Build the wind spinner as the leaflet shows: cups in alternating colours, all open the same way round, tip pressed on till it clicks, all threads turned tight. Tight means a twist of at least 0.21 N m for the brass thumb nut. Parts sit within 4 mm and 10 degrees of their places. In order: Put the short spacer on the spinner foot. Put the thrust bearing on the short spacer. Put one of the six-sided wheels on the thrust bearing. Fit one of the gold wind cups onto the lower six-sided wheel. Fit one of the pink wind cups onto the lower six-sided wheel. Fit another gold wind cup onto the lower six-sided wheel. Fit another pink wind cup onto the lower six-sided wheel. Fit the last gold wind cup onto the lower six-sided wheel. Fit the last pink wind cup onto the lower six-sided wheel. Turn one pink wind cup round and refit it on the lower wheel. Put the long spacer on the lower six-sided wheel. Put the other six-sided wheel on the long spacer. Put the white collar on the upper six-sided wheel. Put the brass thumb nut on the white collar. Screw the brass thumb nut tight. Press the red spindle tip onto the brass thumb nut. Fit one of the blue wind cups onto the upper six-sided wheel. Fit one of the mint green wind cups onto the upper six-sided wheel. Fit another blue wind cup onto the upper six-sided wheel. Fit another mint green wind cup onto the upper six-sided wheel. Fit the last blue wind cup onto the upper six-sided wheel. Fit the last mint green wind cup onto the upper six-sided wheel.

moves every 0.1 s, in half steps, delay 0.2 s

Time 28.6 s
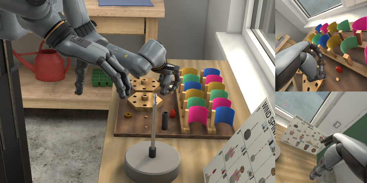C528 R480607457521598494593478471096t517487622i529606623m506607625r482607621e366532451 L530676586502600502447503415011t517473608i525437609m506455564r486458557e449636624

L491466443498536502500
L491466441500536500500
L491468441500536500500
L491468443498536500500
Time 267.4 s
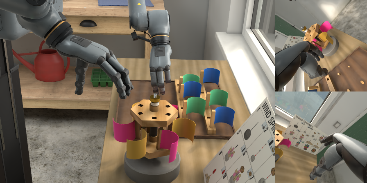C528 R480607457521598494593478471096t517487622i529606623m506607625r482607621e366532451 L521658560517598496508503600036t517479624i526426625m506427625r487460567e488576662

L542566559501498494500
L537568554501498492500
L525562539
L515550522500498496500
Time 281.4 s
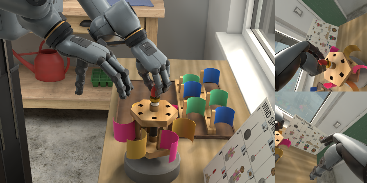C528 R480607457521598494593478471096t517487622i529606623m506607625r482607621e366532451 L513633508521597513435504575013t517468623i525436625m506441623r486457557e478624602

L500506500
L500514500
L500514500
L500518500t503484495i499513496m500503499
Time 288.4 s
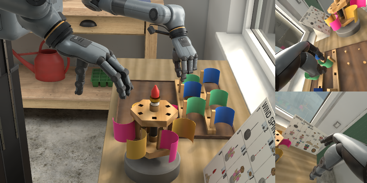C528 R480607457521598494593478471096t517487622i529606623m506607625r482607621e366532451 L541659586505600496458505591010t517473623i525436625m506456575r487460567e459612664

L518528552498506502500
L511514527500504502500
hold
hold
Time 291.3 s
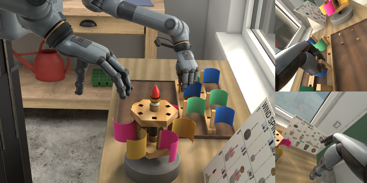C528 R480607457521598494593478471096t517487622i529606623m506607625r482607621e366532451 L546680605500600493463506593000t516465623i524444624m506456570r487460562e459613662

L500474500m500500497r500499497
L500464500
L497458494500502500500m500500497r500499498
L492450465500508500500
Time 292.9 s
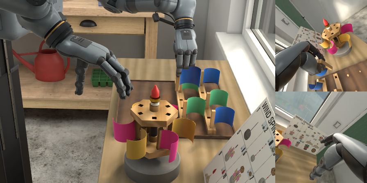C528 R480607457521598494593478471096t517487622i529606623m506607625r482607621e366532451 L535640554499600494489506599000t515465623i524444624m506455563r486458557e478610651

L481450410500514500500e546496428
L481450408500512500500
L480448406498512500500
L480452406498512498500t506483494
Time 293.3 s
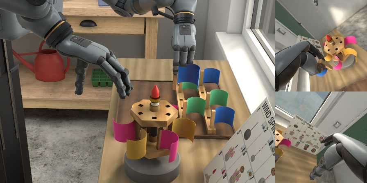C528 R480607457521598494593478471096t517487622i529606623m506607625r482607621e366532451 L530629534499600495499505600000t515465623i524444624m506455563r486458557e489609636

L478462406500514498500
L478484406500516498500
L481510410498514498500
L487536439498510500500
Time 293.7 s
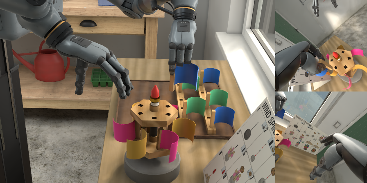C528 R480607457521598494593478471096t517487622i529606623m506607625r482607621e366532451 L526620513499600495510505599000t516465623i524444624m506455563r486458557e498605618

L493550473498506500500
L497536494
hold
hold
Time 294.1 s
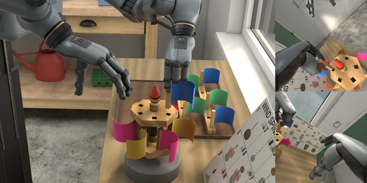C528 R480607456521598494593478471096t517487622i529606623m506607625r482607621e366532451 L523628501498600495517505598000t516465623i524444624m506455563r486458557e498605607

hold
hold
hold
L502500500
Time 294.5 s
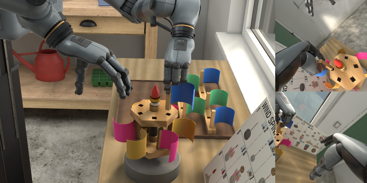C528 R480607457521598494593478471096t517487622i529606623m506607625r482607621e366532451 L523628502499600494517506598000t516465623i524444624m506455563r486458557e498605607

hold
L500498500
hold
hold
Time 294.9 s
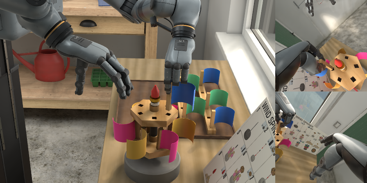C528 R480607457521598494593478471096t517487622i529606623m506607625r482607621e366532451 L523628501499600494517506598000t516465623i524444624m506455563r486458557e498605607

hold
L500506500502502500500
L500512500502504500500
L500514498500504500500
L500512498
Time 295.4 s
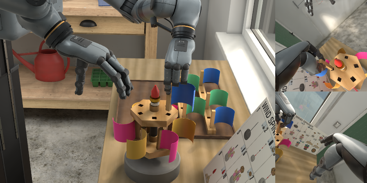C528 R480607457521598494593478471096t517487622i529606623m506607625r482607621e366532451 L523629501499600495518505598000t516465623i524444624m506455563r486458557e498605607

L500510500
L500510500
L500508500500494500500
L500504502500488500500
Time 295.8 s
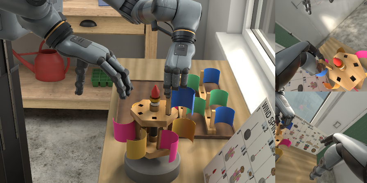C528 R480607457521598494593478471096t517487622i529606623m506607625r482607621e366532451 L523631501499600495519505598000t516465623i524444624m506455563r486458557e498606606

L500502502500486500500
L500504500500488500500
L500508500500498500500
L500512500500506500500
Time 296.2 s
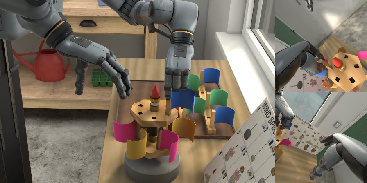C528 R480607457521598494593478471096t517487622i529606623m506607625r482607621e366532451 L523632501499600495512505599000t516465623i524444624m506455563r486458557e497607607

L500514500500508500500
L500514500
L502506504500494498500
L503500508500484500500
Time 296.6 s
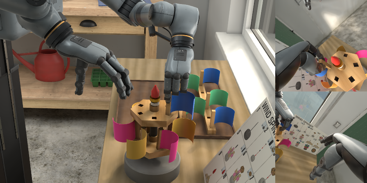C528 R480607457521598494593478471096t517487622i529606623m506607625r482607621e366532451 L524635501499600495514505599000t516465623i524444624m506455563r486458557e496608607

L503500512500474500500
L506500513500468500500
L504500514500466500500
L504500514500464500500t507483494
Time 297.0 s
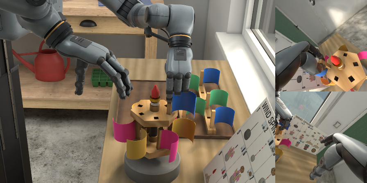C528 R480607457521598494593478471096t517487622i529606623m506607625r482607621e366532451 L524636503500600495499505600000t516465623i524444624m506455563r486458557e495609610

L502502514500464500500
L502500514500464500500
L500500514502464500500
L500502516502466500500
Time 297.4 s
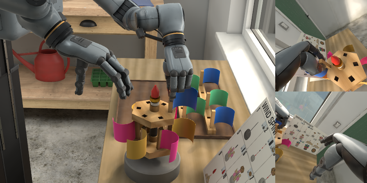C528 R480607457521598494593478471096t517487622i529606623m506607625r482607621e366532451 L525636506501600494472506596000t518465623i524444624m506455563r486458557e491614613

L498500514500466498500
L498502514500464498500
L495502513502464500500
L494500513502466500500t504483494
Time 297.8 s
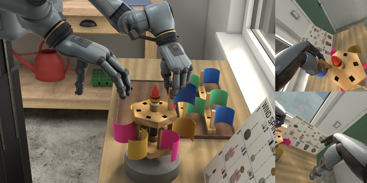C528 R480607457521598494593478471096t517487622i529606623m506607625r482607621e366532451 L525636509503600495450506586000t518465623i524444624m506455563r486458557e487617614

L494500513500466500500
L495502513500466500500
L495502511502472500500
L495500507502482500500
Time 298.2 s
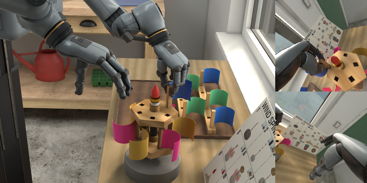C528 R480607457521598494593478471096t517487622i529606623m506607625r482607621e366532451 L524636512504600496428506569000t517465623i524444624m506455563r486458557e483621613

L496500502500492500500
L500502500500498500500
hold
L500500500
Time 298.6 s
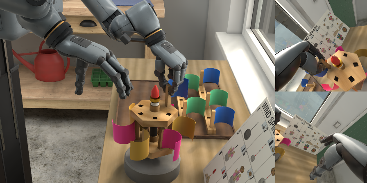C528 R480607457521598494593478471096t517487622i529606623m506607625r482607621e366532451 L524636514504600496419506558000t517465623i524444624m506455563r486458557e481623612

Lt504487496i499512495
Lt501496499i499504499
Lt500501500i500499500
Lt500501500i500499500
Lt500502500i500499500
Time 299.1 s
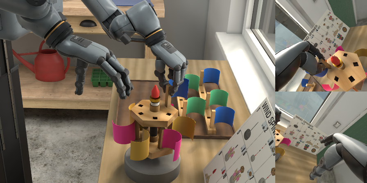C528 R480607457521598494593478471096t517487622i529606623m506607625r482607621e366532451 L524636514504600497419505558000t517466623i524443624m506455563r486458557e481623612

Lt500502500i500498500
Lt501505500i501494500m500500502r500501501
Lt501505500m500501505r500501505
Lt500503500i500495500m500502507r500502506
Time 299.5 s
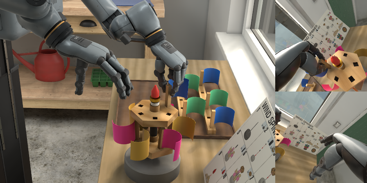C528 R480607457521598494593478471096t517487622i529606623m506607625r482607621e366532451 L524636514504600497419505558005t517469623i525440625m506455563r486458557e481623612

Lm500501507r500501506
L500498500m500500506r500501505
L500490500t500501500
L500480500r500500502
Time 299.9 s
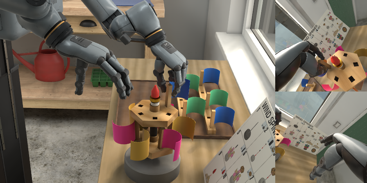C528 R480607457521598494593478471096t517487622i529606623m506607625r482607621e366532451 L524636514504600497419505558010t517472623i525435625m506457572r487460564e481623612

L500466500m500500501
L498452502
L492446519500506500500
L487450540500512500500
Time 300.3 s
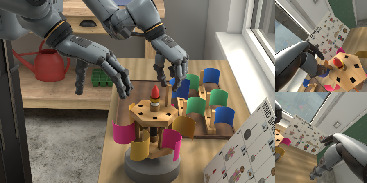C528 R480607457521598494593478471096t517487622i529606623m506607625r482607621e366532451 L524630514504600496419506558011t517473623i525434625m506456574r487460566e482622610

L480482565500516500500
L472520584500518502500
L471542590500518502500
L476552586500518502500
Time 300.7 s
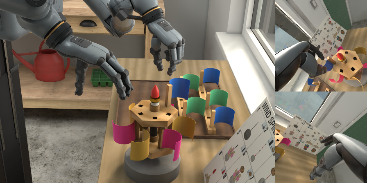C528 R480607456521598494593478471096t517487622i529606623m506607625r482607621e366532451 L520623524504600496425506566011t517473623i525434625m506456575r487460567e483622616

L486560580500518502500
L498564579500518500500
L515564575500518500500
L531566571500518502500
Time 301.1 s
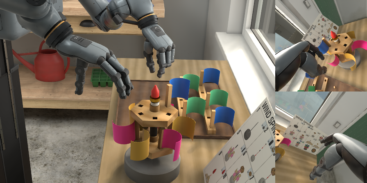C528 R480607457521598494593478471096t517487622i529606623m506607625r482607621e366532451 L516636543503600495435505575011t517473623i525434625m506456575r487460567e470624639

L544566565500518502500
L555562558498518500500
L565560551498518500500
L568560548500518500500
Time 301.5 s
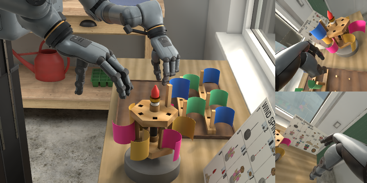C528 R480607457521598494593478471096t517487622i529606623m506607625r482607621e366532451 L522648557502600495445505583011t517473623i525434625m506456575r487460567e462619654

L574556543500518500500
L573552539500516500500
L562544533500514500500
L545534525500510500500
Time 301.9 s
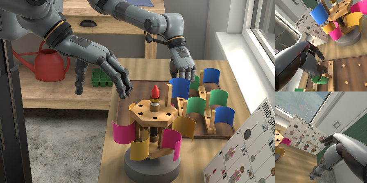C528 R480607457521598494593478471096t517487622i529606623m506607625r482607621e366532451 L539663568500600494459505591011t517473623i525434625m506456575r487460567e467613657

L524516513500506500500
L506504503
hold
hold
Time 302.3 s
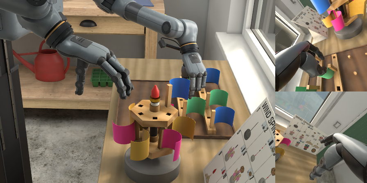C528 R480607457521598494593478471096t517487622i529606623m506607625r482607621e366532451 L547669573499600494465505594011t517473623i525434625m506456575r487460567e472612655

L492518499500498498500
L486536500500496498500
L488540501500496500500
L494534501t500498500i500502500
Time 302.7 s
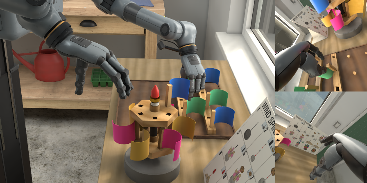C528 R480607457521598494593478471096t517487622i529606623m506607625r482607621e366532451 L546672573500600494464505593011t517473623i525434625m506456575r487460567e472612655

L498532500t500496500i500504500
L500530500
L500518500t500497500i500504500
Lt500497500i500504500
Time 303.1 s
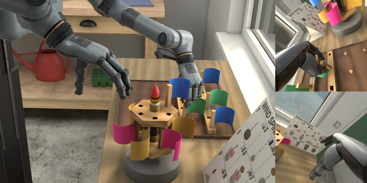C528 R480607457521598494593478471096t517487622i529606623m506607625r482607621e366532451 L545679573500600494463505593007t517471623i525437625m506456575r487460567e470615653

L500500500i500504500
Lt500497500i500504500
Lt500497500i500505500
Lt500498500i500503499
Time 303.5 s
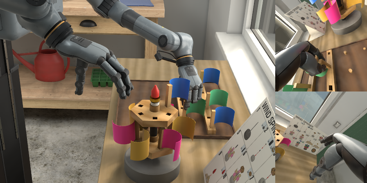C528 R480607457521598494593478471096t517487622i529606623m506607625r482607621e366532451 L545681573500600494463505593002t517468623i525441625m506456575r487460567e470616653

Lt501491497i499509496m500500498r500500498
Lt502484494i499515493m500500497r500500497
Lt502483494i499516493m500500497r500500497
L500496500m500500497r500500497
L500494500i499516493m500500497r500500497
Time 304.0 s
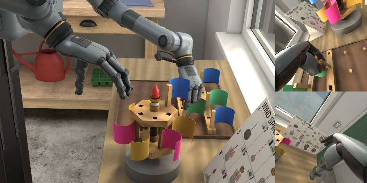C528 R480607457521598494593478471096t517487622i529606623m506607625r482607621e366532451 L545681573500600494463505593000t516465623i524444624m506456572r487460564e470616652

L498490500m500500497r500500497
L498488500m500500497r500500497
L500484500
L500476500m500500497r500499498
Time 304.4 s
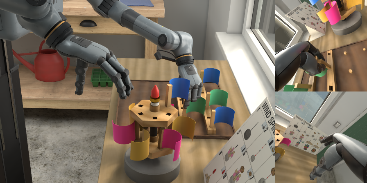C528 R480607457521598494593478471096t517487622i529606623m506607625r482607621e366532451 L545680573500600494463506593000t516465623i524444624m506456569r487460561e470615653

L500468500
L500460498
L507444489500504500500t505484495m500499498r500499498
L517430476500506500500
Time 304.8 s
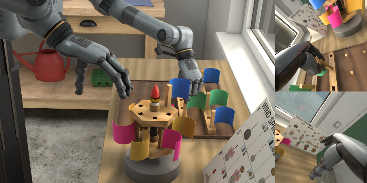C528 R480607457521598494593478471096t517487622i529606623m506607625r482607621e366532451 L545674573500600494463506593000t515465623i524444624m506456565r487459558e470614654

L531430456500508500500
L541438439500510500500
L549448425500512500500
L553456421500512500500
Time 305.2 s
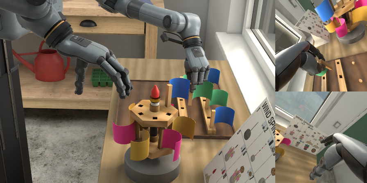C528 R480607457521598494593478471096t517487622i529606623m506607625r482607621e366532451 L549661567500600494467506594000t516465623i524444624m506455564r487458556e476611653

L553460421500510498500
L551462419500510498500
L542462416500512498500
L532460414500514498500
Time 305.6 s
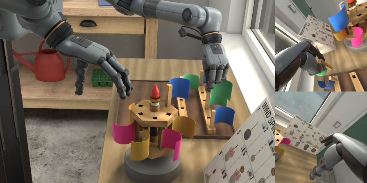C528 R480607457521598494593478471096t517487622i529606623m506607625r482607621e366532451 L561650548500600494476506597000t516465623i524444624m506455564r487458556e490608637

L511456412500514498500
L489452413500514498500
L464454420500514498500
L443456432500514498500
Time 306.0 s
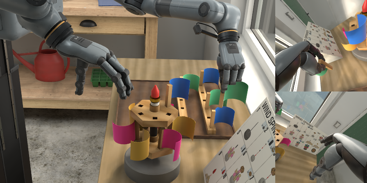C528 R480607457521598494593478471096t517487622i529606623m506607625r482607621e366532451 L566641528500600494487506599000t516465623i524444624m506455564r487458556e500601618

L427458444500514498500
L416464454500512500500
L411468461498510500500
L409472463498512500500
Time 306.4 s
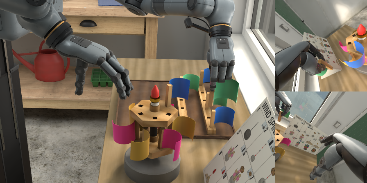C528 R480607457521598494593478471096t517487622i529606623m506607625r482607621e366532451 L553631514500600495497505600000t516465623i524444624m506455564r487458556e502599611

L409478463500514500500t506484494r500499500
L411486463500512500500
L430504468500510500500
L451518480500510502500
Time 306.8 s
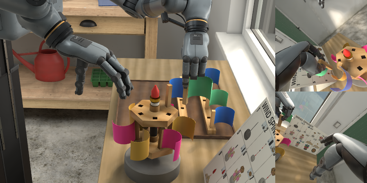C528 R480607457521598494593478471096t517487622i529606623m506607625r482607621e366532451 L533626505501600494506506600000t516465623i524444624m506455564r486457556e500602610

L477516491
hold
hold
hold
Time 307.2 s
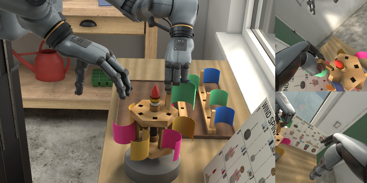C528 R480607457521598494593478471096t517487622i529606623m506607625r482607621e366532451 L524628501500600494512506599000t517465623i524444624m506455564r486457556e498605609

L500508500498508500500
L500518498498514500500
L500518500
L502512500500500500500
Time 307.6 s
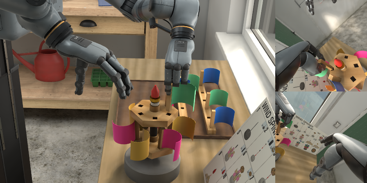C528 R480607457521598494593478471096t517487622i529606623m506607625r482607621e366532451 L524629502499600494514506599000t517465623i524444624m506455564r486457556e498605608

L500508502500492500500
L498504502500488500500
L498504502500488500500
L500504500500488498500e499502508
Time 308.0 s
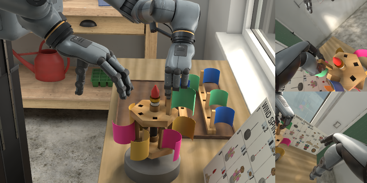C528 R480607457521598494593478471096t517487622i529606623m506607625r482607621e366532451 L524632501499600493515507599000t517465623i524444624m506455564r486457556e498606608

L500508500500496498500
L500512500500506500500
L500514500500508500500
L500512500
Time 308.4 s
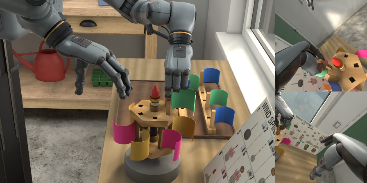C528 R480607457521598494593478471096t517487622i529606623m506607625r482607621e366532451 L524634502500600493509507599000t517465623i524444624m506455564r486457556e497606610

L500506502500496500500
L503500506500486500500
L503500512500476500500
L504500514500468500500
